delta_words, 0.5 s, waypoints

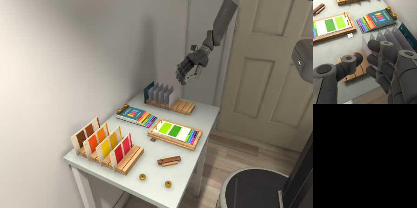R 138 446 955, -60 63 -50, -63 1 78, 7, tips 0 -16 176, 30 14 178, 0 14 178, -30 14 178. Base. Camera 599, 0 53 85, 100 1 0

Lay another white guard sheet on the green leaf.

R left 20 down 28 away 29 tipaway 11 ccw 13 tipleft 4 open 1t500500500i500500500m500500500r500500500 B500500500
